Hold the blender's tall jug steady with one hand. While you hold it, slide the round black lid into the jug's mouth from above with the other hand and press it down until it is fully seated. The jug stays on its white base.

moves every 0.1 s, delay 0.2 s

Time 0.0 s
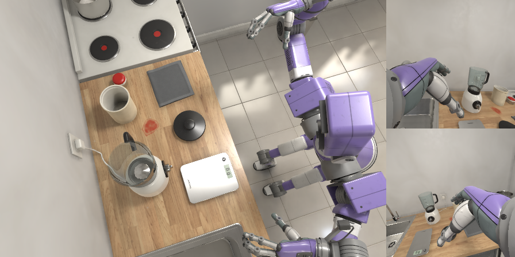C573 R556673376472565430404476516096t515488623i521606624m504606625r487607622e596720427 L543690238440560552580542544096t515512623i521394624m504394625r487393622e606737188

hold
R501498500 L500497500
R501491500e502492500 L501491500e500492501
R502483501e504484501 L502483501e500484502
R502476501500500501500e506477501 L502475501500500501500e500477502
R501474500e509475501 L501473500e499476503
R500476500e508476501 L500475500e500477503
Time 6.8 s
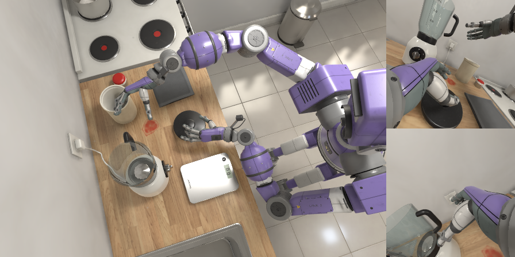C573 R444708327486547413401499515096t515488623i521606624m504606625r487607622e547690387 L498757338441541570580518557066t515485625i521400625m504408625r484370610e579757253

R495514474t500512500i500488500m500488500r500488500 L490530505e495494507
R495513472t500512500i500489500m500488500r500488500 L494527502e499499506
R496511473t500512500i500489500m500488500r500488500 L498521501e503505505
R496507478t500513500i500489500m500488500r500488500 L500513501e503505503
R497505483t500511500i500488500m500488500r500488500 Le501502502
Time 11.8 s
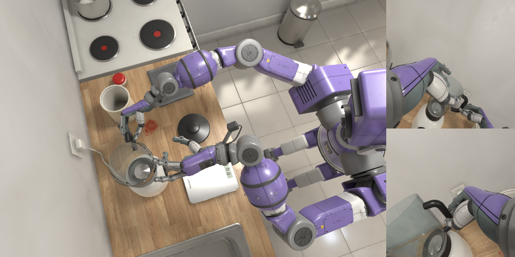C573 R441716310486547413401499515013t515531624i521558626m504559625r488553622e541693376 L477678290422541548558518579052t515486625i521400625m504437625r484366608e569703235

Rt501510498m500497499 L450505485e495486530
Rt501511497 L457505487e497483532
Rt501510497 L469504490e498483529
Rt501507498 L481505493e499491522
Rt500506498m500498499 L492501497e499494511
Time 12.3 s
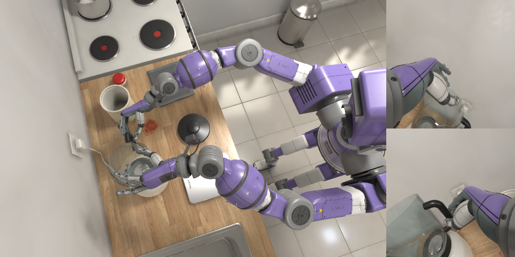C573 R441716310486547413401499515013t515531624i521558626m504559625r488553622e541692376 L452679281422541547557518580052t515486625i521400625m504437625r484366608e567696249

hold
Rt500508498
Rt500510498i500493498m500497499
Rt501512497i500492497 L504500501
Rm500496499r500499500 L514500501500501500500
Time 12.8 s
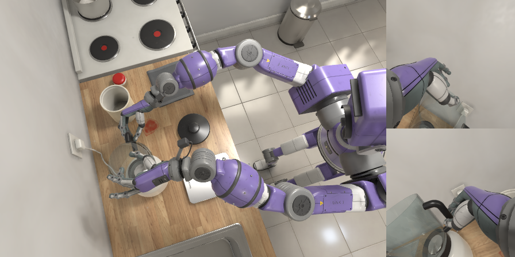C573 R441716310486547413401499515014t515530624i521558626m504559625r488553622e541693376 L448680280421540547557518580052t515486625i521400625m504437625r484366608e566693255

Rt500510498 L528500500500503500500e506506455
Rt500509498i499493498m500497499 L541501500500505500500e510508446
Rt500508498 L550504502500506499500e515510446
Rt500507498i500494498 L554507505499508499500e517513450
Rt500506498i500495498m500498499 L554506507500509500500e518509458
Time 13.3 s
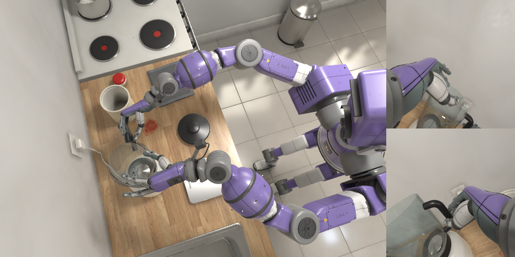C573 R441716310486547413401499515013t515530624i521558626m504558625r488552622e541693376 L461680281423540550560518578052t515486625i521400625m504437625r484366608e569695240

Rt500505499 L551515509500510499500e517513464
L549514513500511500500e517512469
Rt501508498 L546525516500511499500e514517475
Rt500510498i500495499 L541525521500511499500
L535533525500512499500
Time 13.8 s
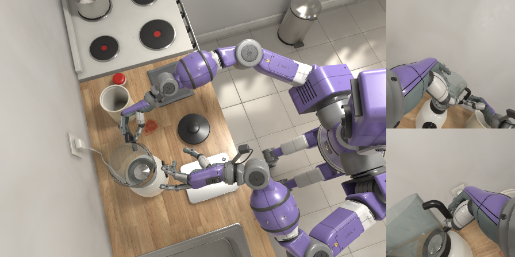C573 R441716310486547413401499515014t515529624i521557625m504558625r488552622e541693376 L488686286432540561571519568052t515486625i521400625m504437625r484366608e578702218

Rt500508498 L528538528500512500500
Rt500506498 L521541530500512500500e502525497
Rt500505499 L513543531500512499500e499524502
Rt500504499i499496498 L507543531500512499500e497526507
L503545532500511500500e496529510
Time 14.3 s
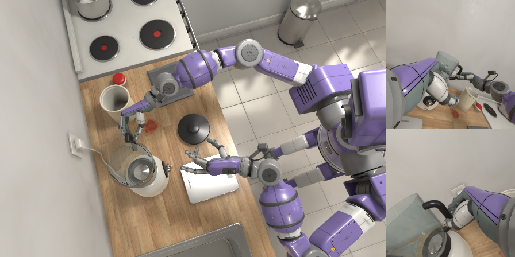C573 R441716310486547413401499515014t515530624i522558626m504559625r488552622e541693376 L504703299445540573583519552052t515486625i521400625m504437625r484366608e581714213

Rt500504499i499496499 L501544531500510500500e496528513
Rt500507499 L500546531500509500500e496529515
Rt500509498i500495499 L499546531500509500500e496529517
Rt500507498i500495498 L498548530500508500500e497530519
Rt500505499 L496546528500507500500e498529520
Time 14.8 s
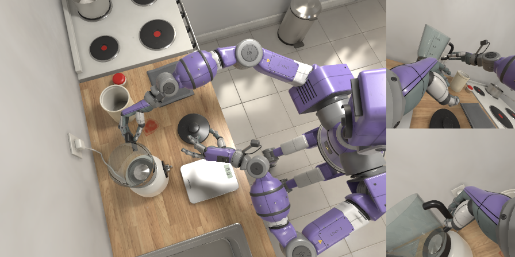C573 R441716310486547413401499515014t515529625i521558626m504558625r488552622e541693376 L506727316460541582591518536052t515486625i521400625m504437625r484366608e579728218

Rt500504499i500496499 L495547527500505500500e499530522
L493546525500503500500e501530524
Rt500505499 L493540520e502526523
Rm501499500 L493530514
Rt500504499 L495520508
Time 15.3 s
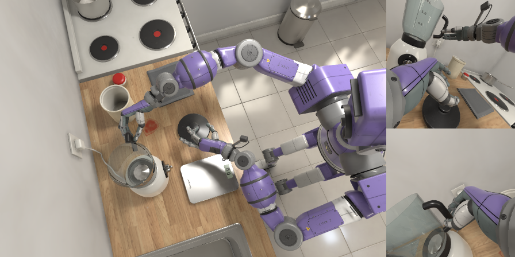C573 R441716310486547413401499515014t515529625i521557626m504558625r488552622e541693376 L503752331468540586595518527052t515486625i521400625m504437625r484366608e578745232

Ri499497499
Rt500503499
hold
hold
Rt500505499 Lm500490500
Rt500507499i500496499 Lm501489501
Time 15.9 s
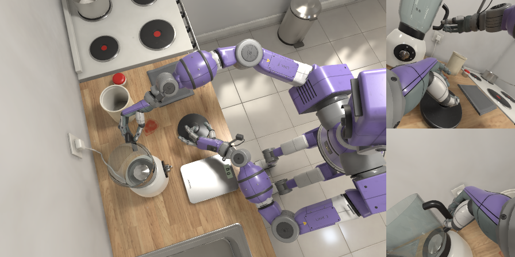C573 R441716310486547413401499515015t515528625i521557626m505558625r488552622e541693376 L502757333468540586594518527052t515486625i521400625m504437625r484366608e579749235

Lm501489501
Lm500488501
Rt500505499 Lm500488500
Rt500504499i500497499 Lm500489500
Rt500503499m499500500 Lm500490499
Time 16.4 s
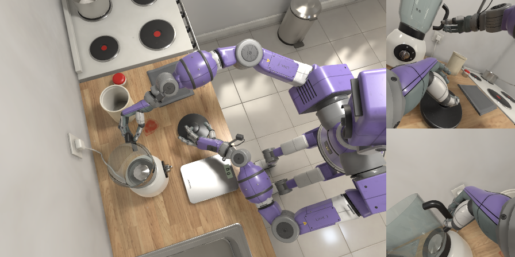C573 R441716310486547413401499515014t515529625i521558626m505558625r488552622e541693376 L502757333468540586594518527058t515486625i521400625m505424626r484366608e579749235

hold
hold
Rt500503500i500498499 L495510505
L491520510
L491528512
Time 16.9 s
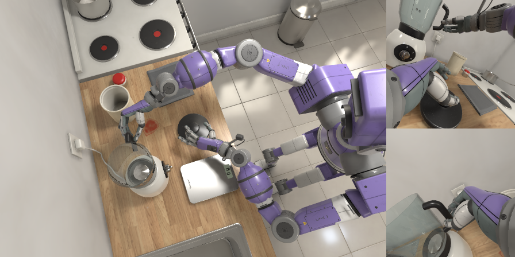C573 R441716310486547413401499515015t515528625i521557626m504558625r488552622e541693376 L501757333467540585594518527065t515485625i521400625m504409625r484366608e579749236

Rt500503499 L494530508e505516515
L497527504
L499520501
L500510501
Rt500505499m501499500 L500504500
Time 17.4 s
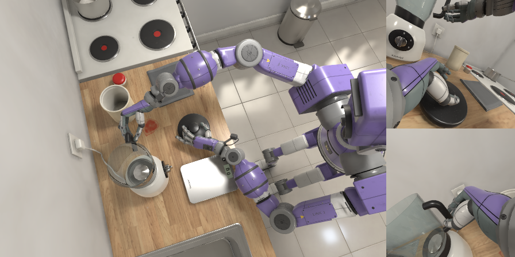C573 R441716310486547413401499515015t515528625i521558626m504558625r488552622e541693376 L498770337468541585595518527066t515485625i521400625m504409625r484366608e581756242

Rt500506499
Rt500507499i499496499m500498500r500499500
Rt500506499 Lm500508500
Rt500505499i500497499 Lm499511501
Rt500504499m500499499 Lm499508503
Lm499507502
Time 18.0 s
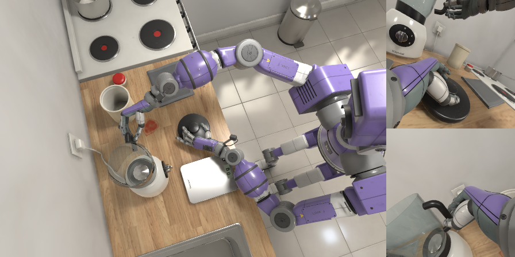C573 R441716310486547413401499515014t515529625i521558626m504558626r488551622e541693376 L498773337468540586594518527065t516485625i521400625m504411625r484366608e582758243

Rt500503499 Lm499507502
Lm499508502
Lm499508502
Lm500509500
Rt500506499 Lt500498500
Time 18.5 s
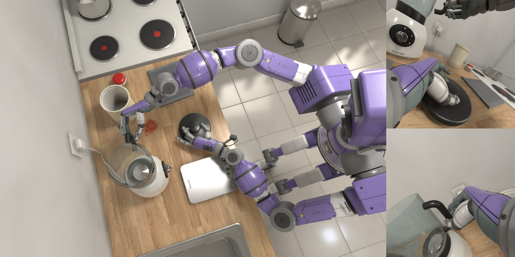C573 R441716310486547413401499515015t515528625i522558626m504558625r488551622e541693376 L498772337467540586594518527059t515486625i521400625m503423629r484366608e582758243

Ri499497499 Lm500506499
Rt500507499 Lt500496500
Rt500506499
Rt500505499
Rt500504499m500499500 L500500500
Rt500503499 L500495500
Ri500497499 L500488500
L500479500
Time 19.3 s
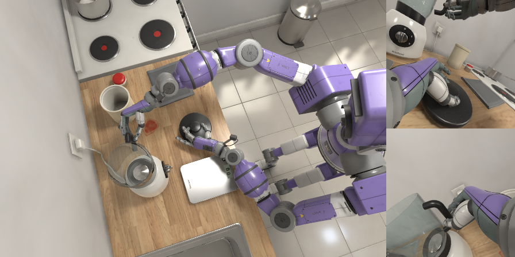C573 R441716310486547413401499515014t515529625i521558626m504559625r488551622e541693376 L498772337467540585594519527059t515487625i521400625m503426630r484366608e581757243

L500475500e490482493
L500476501
Rt500505499 L500480500
L500490500
hold
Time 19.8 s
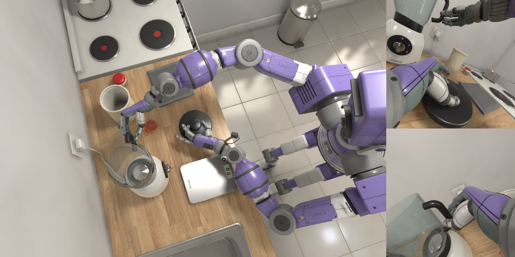C573 R441716310486547413401499515015t515528625i521558626m504558626r488551622e541693376 L498763337467540585594518527059t515487625i521400625m502427630r484366608e578751240

hold
hold
L500490499
L500478497
L499465491500498500500e492477489
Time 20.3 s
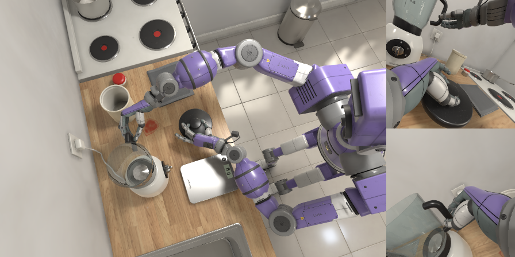C573 R441716310486547413401499515015t515529625i521558626m504558626r488551622e541693376 L498760337468541585594518527059t515487625i521400625m502427630r484366608e577750240

L499458484500496500500e492473485
L499452478500494500500e494471482
L499451473500492500500e496471482
L499449471500491500500e497471483
L499452471500490500500e498472486
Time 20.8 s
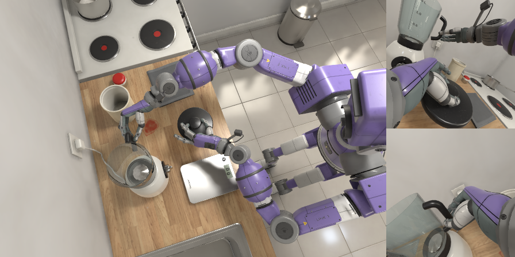C573 R441716310486547413401499515015t515529625i521558626m504558626r488551622e541693376 L498743331463540584593518532059t515487625i521400625m502427630r484366608e574739234

L499450471500488500500e498471488
L499449472500488500500e498470491
L499450471499488500500e498470493
L499451472499488500500e499470495
L499452472500487500500e499470497
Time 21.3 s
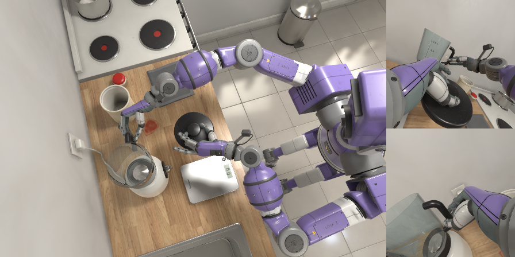C573 R441716310486547413401499515015t515529625i521558626m504558626r488551622e541693376 L496714314446541574584518551059t515487625i521400625m502427630r484366608e573721226

L498450472500487500500e500468498
L494453471500487500500e500469500
L488453471500488501500e500469503
L477461472500488500500e498476508
L467467474500489500500e497479512
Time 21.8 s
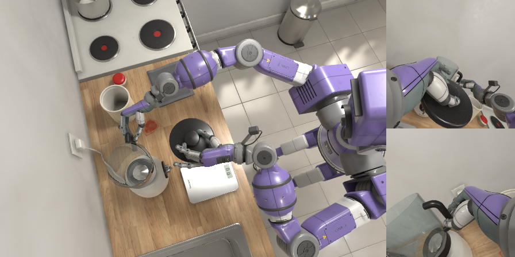C573 R441716310486547413401499515015t515529625i521558626m504558626r488551622e541693376 L495692300432541562572518567059t515487625i521400625m502427630r484366608e573708225

L457480478500491500500e494483518
L449489481500492501500e492489523
Rt500504499 L445498484500494501500e488494531
L445501487500496501500e489495534
L449503488e491494535
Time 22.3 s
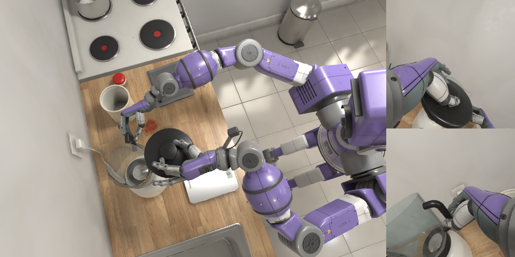C573 R441716310486547413401499515015t515529625i521558626m504558626r488551622e541693376 L476677287423541549559518579059t515487625i521400625m502427630r484366608e571698232

L455506490500499500500e492490538
Rt500505499 L466503492e495487534
Rt501506499 L476507494e497491527
Ri500497499 L488501497e499493517
Le500499505
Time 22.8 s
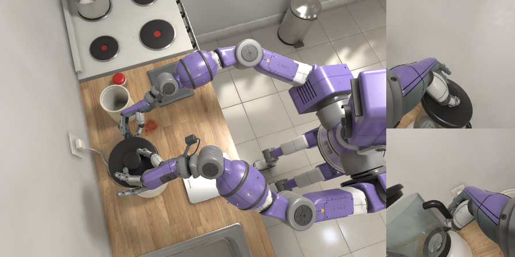C573 R441716310486547413401499515015t515529625i521558626m504558626r488551622e541693376 L451679281421541546557517581059t515487625i521400625m502427630r484366608e567693252

L499501500
L499500500500499501500
Rt500504499
L500501501
hold
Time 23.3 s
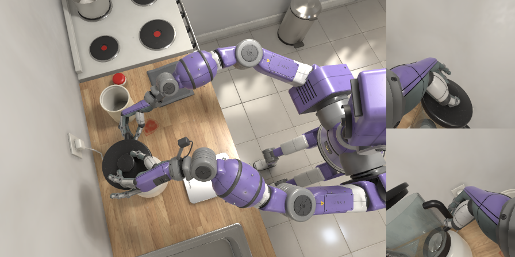C573 R441716310486547413401499515014t515529625i521558626m504559626r488551622e541693376 L449679280421541546556518581059t515487625i521400625m502427630r484366608e567692254

hold
L497501502499500500500
L495501503498500500500
Re500500500 L496503503e501495509
L499505501499500500500e502497498
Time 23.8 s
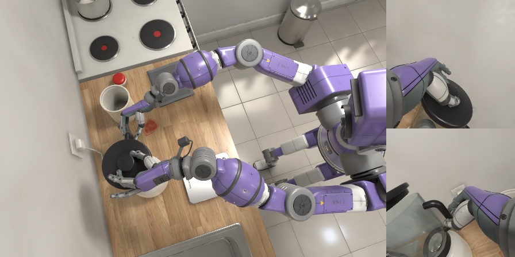C573 R441716310486547413401499515014t515529625i521558626m504559626r488551622e541693376 L448680281421541545556519581059t515487625i521400625m502427630r484366608e567692257

L500509500e500501492
Rt500505499 L500514500e499504490
L500512500e500503491
L500512500e500504493
L500509500
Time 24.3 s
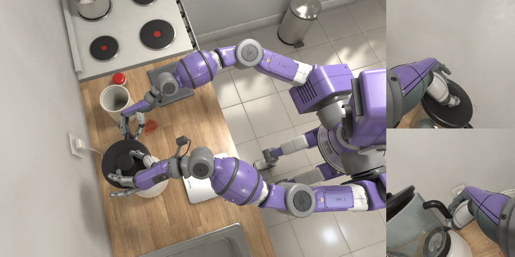C573 R441716310486547413401499515014t515529625i521558626m504559626r488551622e541693376 L447685281421541544556520581059t515487625i521400625m502427630r484366608e567693254

L500509500
L500509500
L499510500
hold
Lt497497500m499504499
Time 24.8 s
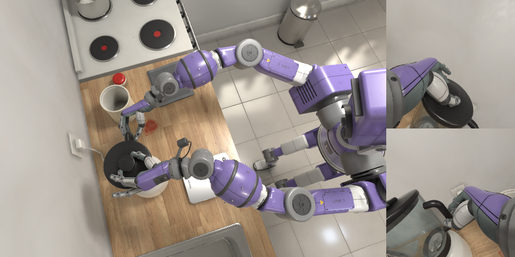C573 R441716310486547413401499515014t515529625i521558626m504559626r488551622e541693376 L448687282420540545556521580059t517487625i521400625m504427630r484366608e567694252

L498504498
L498500498t496497500m498503500
L498500498
hold
hold
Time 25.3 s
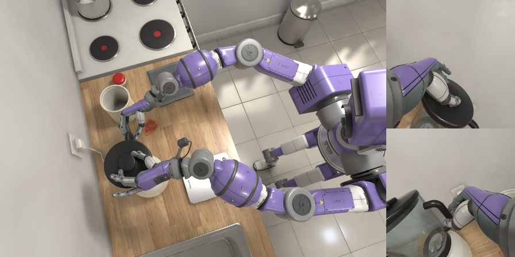C573 R441716310486547413401499515014t515529624i521558626m504559626r488551622e541693376 L448687281420541545556521580059t516488625i521400625m503427630r484366608e567694252

Lt499500500m500499500
Lt501500500m500487501
Lm500485501
Lt500499500m500485501
Lm499488499
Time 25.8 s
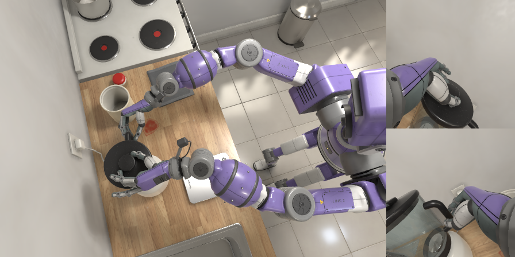C573 R441716310486547413401499515014t515529624i521558626m504559626r488551622e541693376 L448687281421541545556520581063t517489625i521400625m502421631r484366608e567694253

Lm499497499
Lm499501499
Lm500504500
hold
Lt498500500
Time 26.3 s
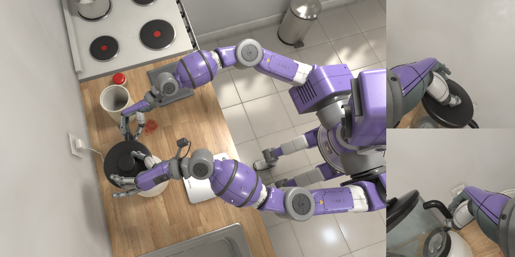C573 R441716310486547413401499515014t515529624i521558626m504559626r488551622e541693376 L447687281421541545556520581068t518488625i521400625m501410630r484366608e567694253

Lm500501500
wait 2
Rt500502500i500499500m500499500 L501491501
Rt499500500i500499500m500499500 L504482502
Rt500499500i500501500m500501500r500501500 L514472503
R501500502t500498500i500502500m500502500r500502500 L524470501m501499498e510480476
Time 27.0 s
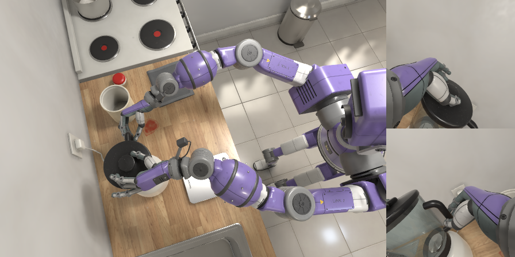C573 R441716310486547413401499515015t515529625i521558626m504559626r488551622e541693376 L448685281421541545556520581067t516488625i521400625m501412630r484366608e567693253

R502498508t500498500i500503500m500503500r500503500 L534473498m502496497e515478463
R503495518t500497500i500503500m500504500r500504500 L541478496m502495497
R504489531t500493500i500510500m500510500r500511500 L543483496m501498497
R506485541t500489499i500515499m500514499r500523500 L540484497m501500498
R507482545t500490499i500515499m500514499r500520500 L530487498
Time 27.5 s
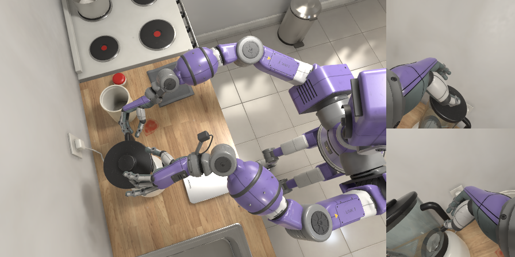C573 R442714317486547413401499516024t515524625i521563626m504564626r488556622e543692381 L465671281420541544555520581069t516488625i521400625m503408627r484366608e574683237

R507481544t500495500 L520491499
R505483536i500504500r500506500 L510496499
R504488524
R502494512
hold
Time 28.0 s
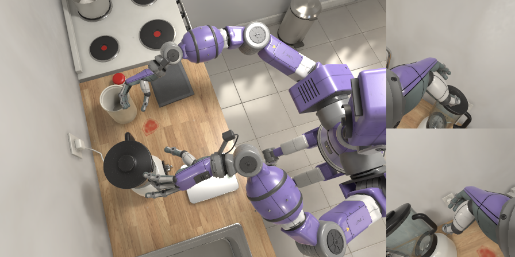C573 R445705336486547413401499515048t515516625i521578625m503578625r488578622e549690391 L475667280420541544555520581068t516488625i521400625m504409626r484366608e577681230

hold
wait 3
R499501499
hold
hold
hold
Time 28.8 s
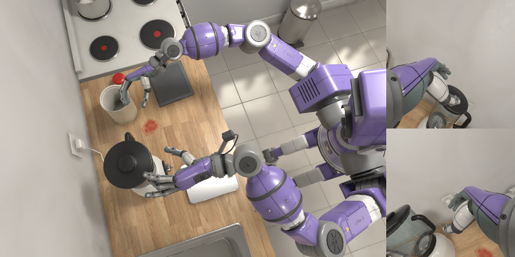C573 R445705337486547413401499515047t515516625i521578625m503578625r487578622e549690391 L475667280421541545556520581068t516488625i521400625m504409626r484366608e577681230

hold
hold
hold
hold
hold
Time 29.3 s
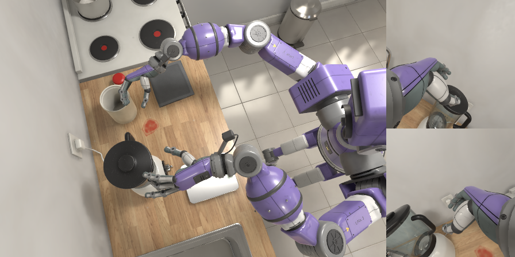C573 R445705337486547413401499515047t515516625i521578625m503578625r487578622e549690391 L475667280421541545556520581068t516488625i521400625m504409626r484366608e577681230

hold
hold
hold
hold
hold
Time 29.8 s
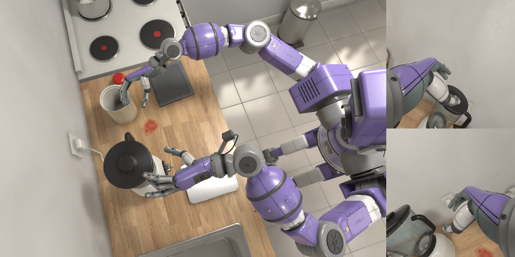C573 R445705337486547413401499515047t515516625i521578625m503578625r487578622e549690391 L475667280421541545556520581068t516488625i521400625m504409626r484366608e577681230

done
